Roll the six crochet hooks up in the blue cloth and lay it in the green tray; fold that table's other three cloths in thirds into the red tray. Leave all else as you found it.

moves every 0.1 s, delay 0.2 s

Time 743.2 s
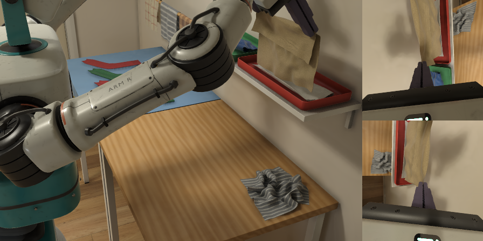C530 R577574477557576531570435530002e511557395 L555574527561576521430565469002e448550536

R508508503 L508509503
R509510503500500499500 L509509504
R510511504 L510511505501500499500
R511512504 L511512505
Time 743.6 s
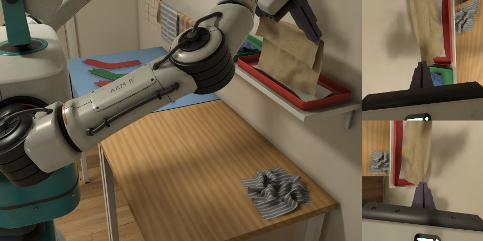C530 R580577478557576531570435531002e512560397 L558578529561576521430564469002e450552536

R511512505 L511512504
R511513504501500499500 L511512504500500499500
R511513505 L511513505
R512512505 L511513505
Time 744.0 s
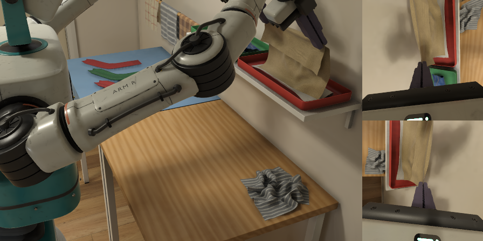C530 R585583480557576531570435530002e513563399 L563583531561576521430565470002e453556535

R512512505500500499500 L511512505500500499500
R511512504 L511512505501500499500
R510511504 L511511504501500499500
R510511504500500499500 L510511504
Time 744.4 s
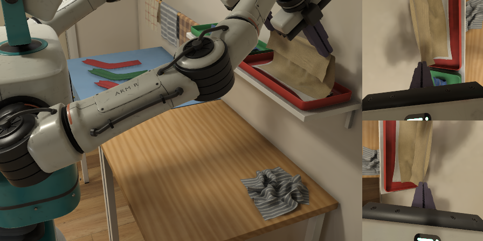C530 R590589482558575531569434530002e513565403 L568589533562575521431566470002e456559534

R509510504 L509510504
R508509503 L508509504500500499500
R507507502501501499500 L506507503
R505506502 L505506502
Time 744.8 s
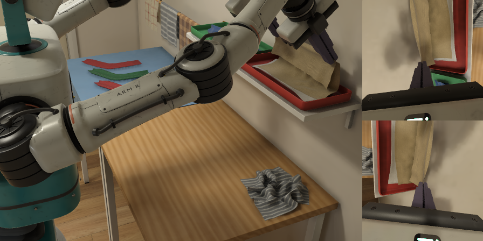C530 R594593484559575531568434530002e513568406 L572593535563575522431566470002e458562532

R503503501500500499500
L501501501
hold
R500500500
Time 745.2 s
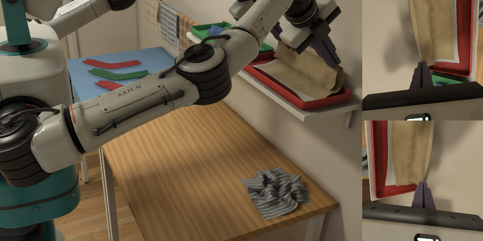C530 R596595485560574532568433529002e513569407 L574596535563574522432567470002e459563532

hold
hold
hold
R498501499 L497501498
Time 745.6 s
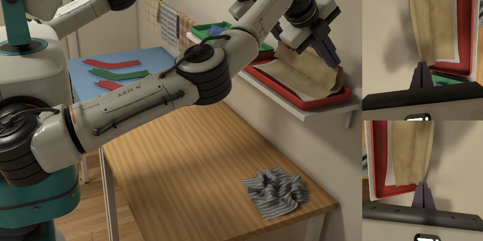C530 R596595485560574532568433529002e513569407 L574596536563574522432567470002e459563532

R495503497500500501500 L495503497501500500500
R493505496 L493505497
R493506496 L493505496
R492507496 L492506496
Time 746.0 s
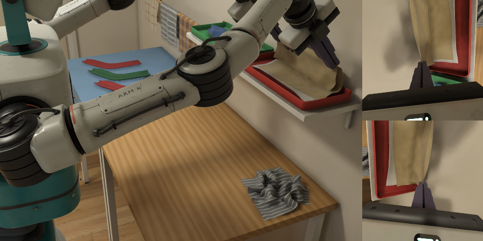C530 R595596484559574532568433529002e514569404 L573596535563574522432567471002e457563534

R491507496 L491507496
R491507495499500501500 L491508495
R491508495 L491508496499500501500
R491509496 L491508496
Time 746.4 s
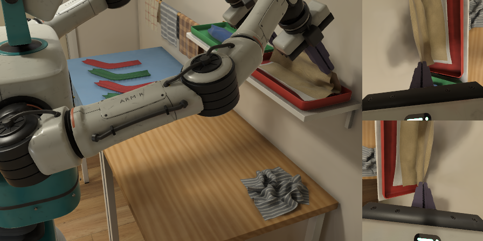C530 R591599482559574532568433529002e516571398 L569599533563574522432567471002e455563538

R491509496500500502500 L491509496
R491510495 L491511495500500502500
R490512495499500502500 L491512495499500503500
R490513495498500502500 L491513495499500503500
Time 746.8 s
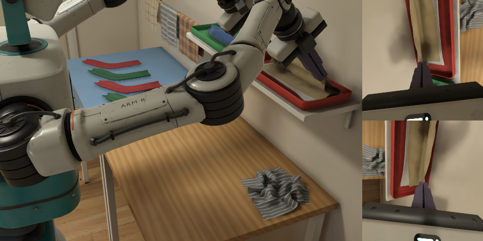C530 R587603480558575531570435530002e517572393 L565603531563575522431566470002e452563541

R490513496499500502500 L492513496499500502500
R492512496 L493511497
R494510497500499501500 L495510497
R495508497 L496508498
